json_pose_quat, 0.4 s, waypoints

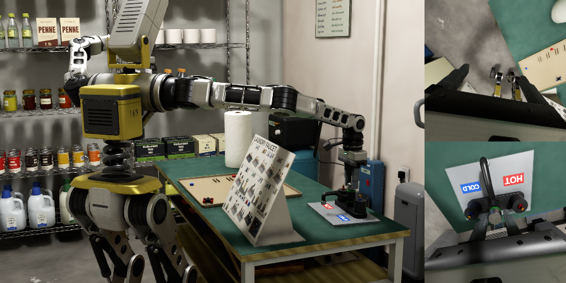R 325 -688 105, 1 0 -100, 77 64 0, 35. L 511 264 410, 0 0 -100, 2 -100 0, 110. Base. Camera -1358 -988 581, 88 43 -19, 44 -90 -2
{"right": {"position": [0.325, -0.688, 0.105], "rotation": [0.003, 0.423, 0.906, -0.001], "gripper": 0.035}, "left": {"position": [0.511, 0.264, 0.410], "rotation": [0.000, 1.000, 0.012, 0.000], "gripper": 0.110}, "base": [0.000, 0.000, 0.000]}

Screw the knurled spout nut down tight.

{"right": {"rotation": [0.003, 0.415, 0.910, 0.000], "gripper": 0.000}, "left": {"position": [0.511, 0.264, 0.409]}}
